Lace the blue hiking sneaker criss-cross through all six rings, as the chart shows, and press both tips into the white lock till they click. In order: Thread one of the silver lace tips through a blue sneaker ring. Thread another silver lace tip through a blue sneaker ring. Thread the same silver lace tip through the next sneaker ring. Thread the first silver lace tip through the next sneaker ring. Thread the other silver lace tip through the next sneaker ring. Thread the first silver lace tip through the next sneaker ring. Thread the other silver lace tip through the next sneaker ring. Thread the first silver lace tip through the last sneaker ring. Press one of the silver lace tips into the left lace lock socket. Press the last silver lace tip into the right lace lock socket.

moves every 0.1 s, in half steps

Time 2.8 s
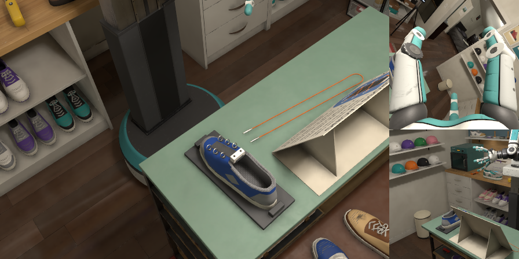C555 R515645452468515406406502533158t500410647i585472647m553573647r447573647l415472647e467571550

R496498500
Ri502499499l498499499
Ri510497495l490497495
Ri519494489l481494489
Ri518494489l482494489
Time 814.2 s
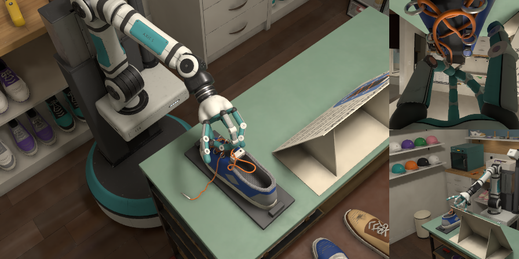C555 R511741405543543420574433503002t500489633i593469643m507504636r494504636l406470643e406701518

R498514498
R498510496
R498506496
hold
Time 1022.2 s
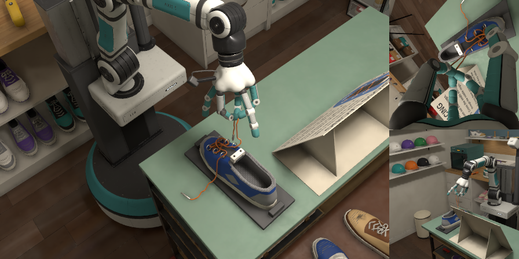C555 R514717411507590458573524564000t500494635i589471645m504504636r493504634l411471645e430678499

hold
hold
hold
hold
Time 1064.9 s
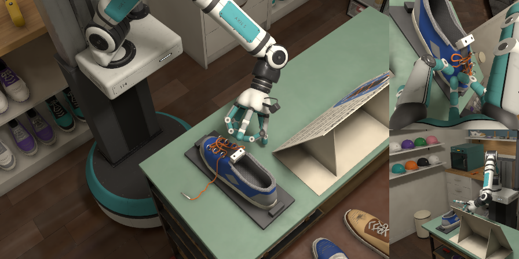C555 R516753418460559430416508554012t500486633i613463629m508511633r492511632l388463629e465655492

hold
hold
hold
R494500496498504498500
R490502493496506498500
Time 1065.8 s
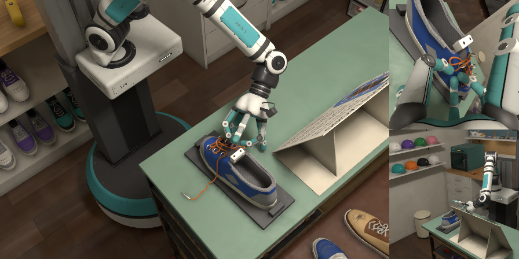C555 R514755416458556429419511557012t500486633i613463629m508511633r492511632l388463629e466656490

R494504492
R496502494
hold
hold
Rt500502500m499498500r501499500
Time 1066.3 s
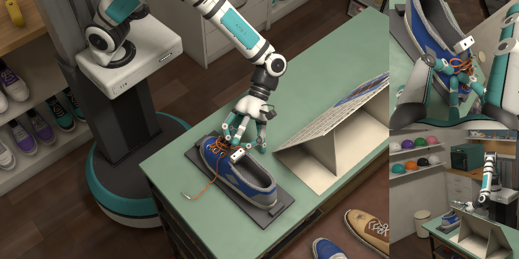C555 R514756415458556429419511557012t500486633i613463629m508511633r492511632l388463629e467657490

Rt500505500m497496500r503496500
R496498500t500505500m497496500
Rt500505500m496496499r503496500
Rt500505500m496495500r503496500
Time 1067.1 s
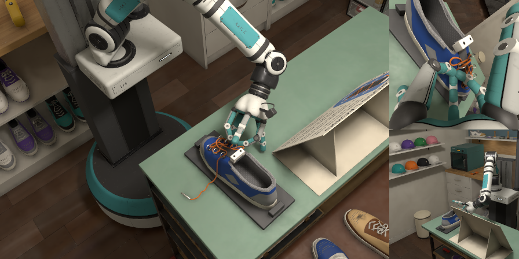C555 R514755415458556429419511557000t500494635i613463629m506505637r494505636l388463629e467656490

Rt500504496m495496497r505497497
Rt500506493i497501502m494494494r506495495l504502504
Rt500507492i493502506m493493493r506494494l506502505
Ri494502505m493493494l506502505
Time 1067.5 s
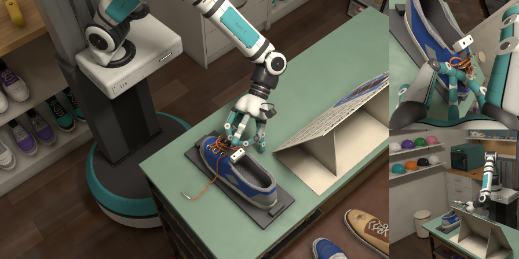C555 R514755415458556429419511557000t500494635i610464632m506505636r495504636l390464632e467656490

Ri494502505l506502505
Ri494502505l506502505
Ri494502505l506502504
Ri494502504l506502504
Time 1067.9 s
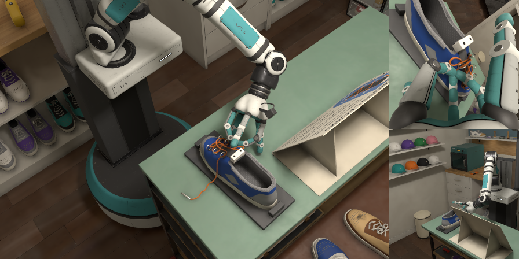C555 R514755415458556429419511557000t500494635i602466638m506505636r495504636l399467638e467656490

Rt500509493i494502504r507494495l506502504
R496500496t500511490m491491491r508492492l507502504
R496498500t500512490i495502503m491490491r509492492l507502504
R496494506l506502503
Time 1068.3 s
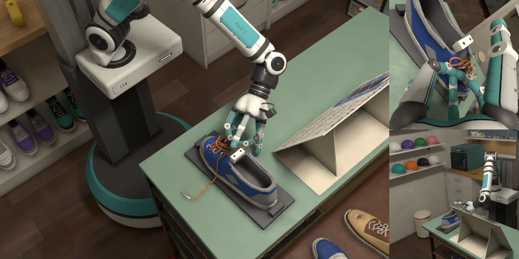C555 R514755415458556429419511557000t500494635i597468641m506505637r495503636l405469642e466656490

R497490512l505502503
R499486518t500511491i497501502m491491492r508493493
R499486516t500508493i497501502m493493494r506495495l503501501
R499490512i498501501m493494494l501500500
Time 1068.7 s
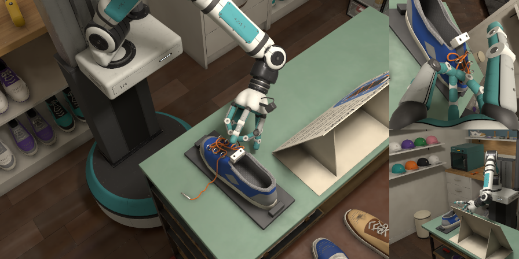C555 R514753418458556429419511557000t500494636i593470644m506504637r495503637l410471645e465655492

R498492508t500508493i500500499l499500499
hold
Ri500500499
Ri499500500
Rl499499500
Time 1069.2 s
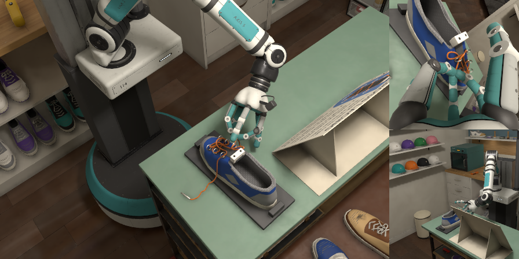C555 R514752419458556429419511557000t500494636i591470644m506505637r495503637l409470644e465654493

hold
hold
R496494502499506490500
R496488504499514476500
R494478506500522460500
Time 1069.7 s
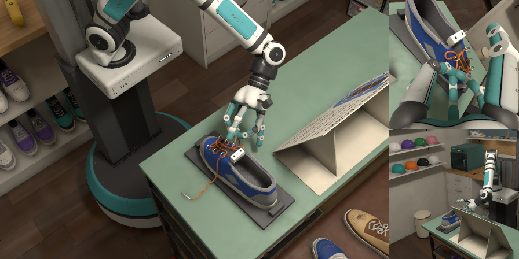C555 R514751420460561432425521563000t500494636i591470644m506505637r495503637l408470644e463653493

R494472508499532446500
R495470510501540440500
R495470510501544438500
R494470506499550440500t500509492i499501501m493493493r507494494l501501500
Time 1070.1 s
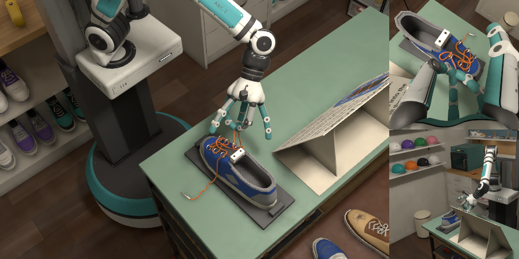C555 R514746422470575441458546579000t500494636i591470644m506505637r495503637l408470644e452646495

R496472504499556440500t500510491m492492492r507494493
R496474500497562442500i498501501r508493493l502501501
R494474500497568444500t500511490m491491491r508492492
R496474500499570446500t500512489r509492491
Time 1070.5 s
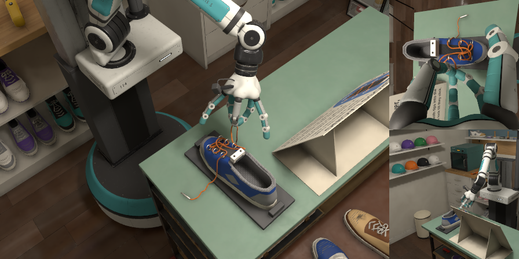C555 R513740423482586452529552580000t500494636i589471645m506504637r495503637l410471645e444642496

R496476500501570450500
R496476498504570452500
R496478500504566456500
R494482500502552468500
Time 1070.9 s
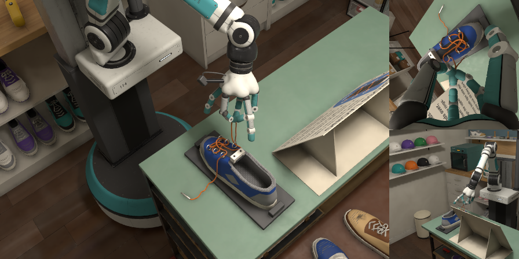C555 R513735423490591461579531552000t500494636i589471645m506504637r495503637l411471645e439640497

R496488500503534480500
R498494500501516490500
hold
R496498500t500510492m492493493r507494494
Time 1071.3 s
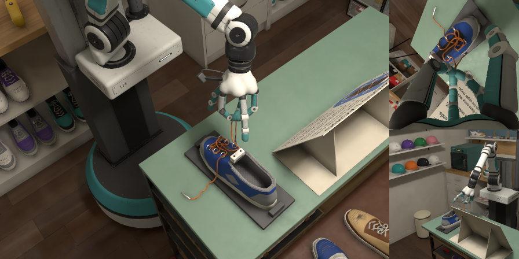C555 R513734423492592462587525543000t500494636i589471645m506504637r495503637l411471645e437640497

Rt500507493m493494494r506496495
Ri501500500l499500499
hold
Ri502499499l498499499
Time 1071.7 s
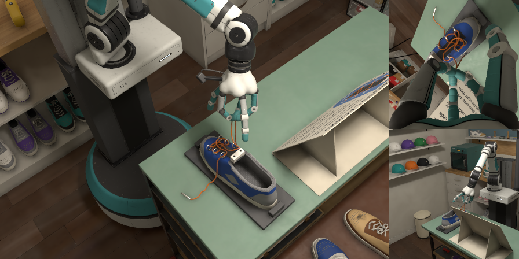C555 R513734423492592462586525543000t500493636i590471645m506504637r494503637l410471645e437640497

Rt500508494
hold
hold
hold
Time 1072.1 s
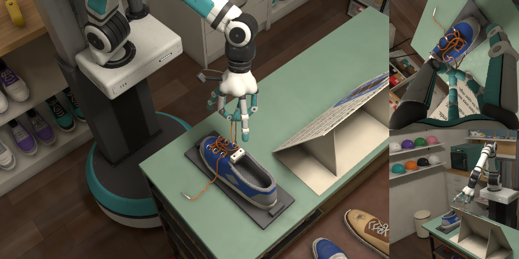C555 R513734423492592462586525544000t500493636i591470644m506504637r494504637l409470644e437640497

hold
hold
hold
hold
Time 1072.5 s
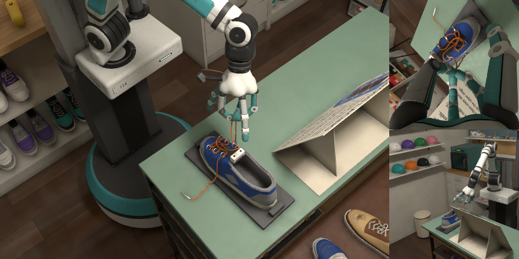C555 R513734423492592462586525544000t500493636i591470644m506504637r494504637l409470644e437640497

hold
hold
hold
hold
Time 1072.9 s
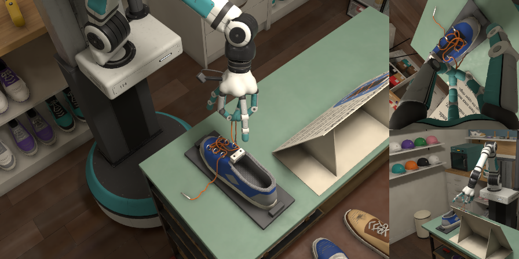C555 R513734423492592462586525544000t500493636i591470644m506504637r494504637l409470644e437640497

hold
hold
hold
hold
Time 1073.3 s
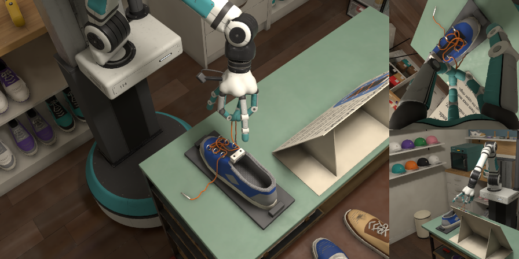C555 R513734423492592462586525544000t500493636i591470644m506504637r494504637l409470644e437640497

hold
hold
hold
hold
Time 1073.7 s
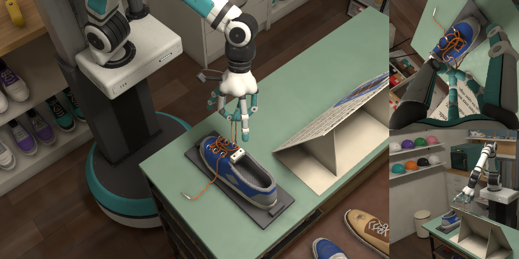C555 R513734423492592462586525544000t500493636i591470644m506504637r494504637l409470644e437640497

R500496506502506496500
R503492514502514492500
R505488524501522490500
R508486530501528486500
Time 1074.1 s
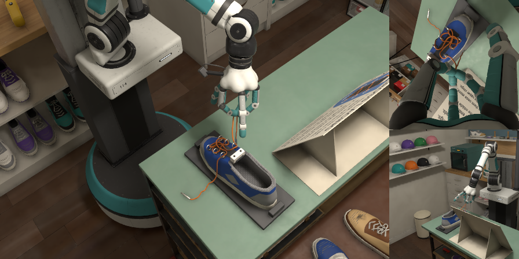C555 R515733427493593464593519532000t500494636i591470644m506504637r494504637l409470644e437640498

R512482533503532484500t500508493r507495494
R512482537503534484500t500509492i499500501m492493493r507494494l501500500
R512482537503536484500t500510492r508494493
R512482537505536484500t500511491i498501501m491492492r508493493l502501501
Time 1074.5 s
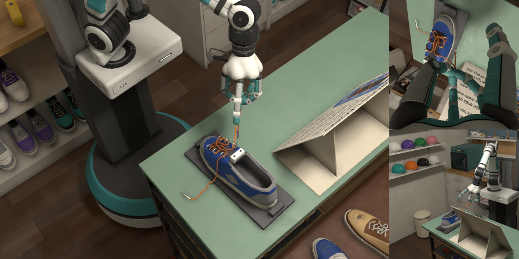C555 R518729435496594467600507506000t500494636i591470644m506504637r494504637l410470644e435639501

R512482533505534486500t500511490m491491491r509492492
R512484531503530486500t500512489m490491490r509492491
R507488526503524490500
R503492516504516494500
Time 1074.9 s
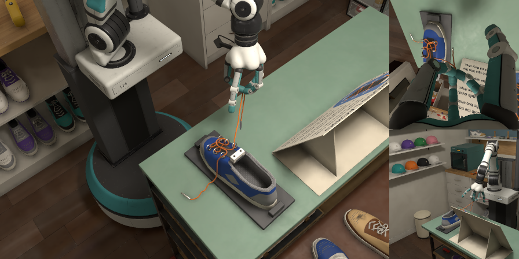C555 R521727442497596471599498485000t500494635i589471645m506504637r494503637l411471645e434638502

R500496508502508496500t500511491m491492492r508493492
Rt500508493i499500500m493494494r507495494l501500500
Rt500507494i501500500r506496495l499500500
hold
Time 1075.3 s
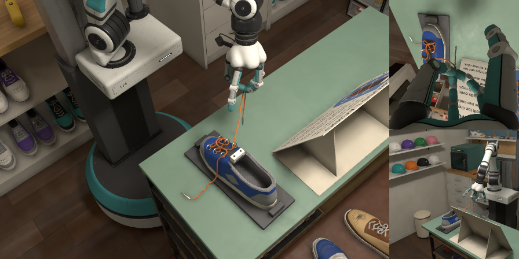C555 R521727442498596471599497483000t500494636i589471645m506504637r494504637l411471645e434638503

Ri502499499l498499499
Rr507495495
hold
hold
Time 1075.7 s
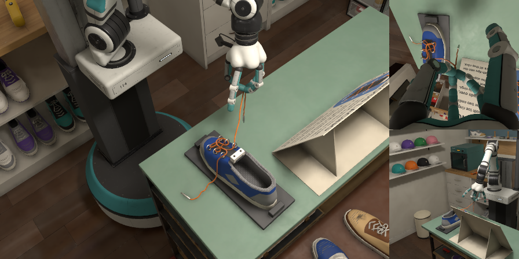C555 R521727442498596471599497483000t500494636i591470644m506504637r494504637l409470644e434638503

Ri501500500l499500500
hold
hold
hold
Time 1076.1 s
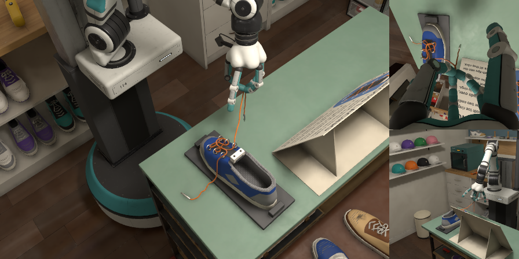C555 R521727442498596471599497483000t500494636i592470644m506504637r494504637l408470644e434638503

hold
hold
hold
hold
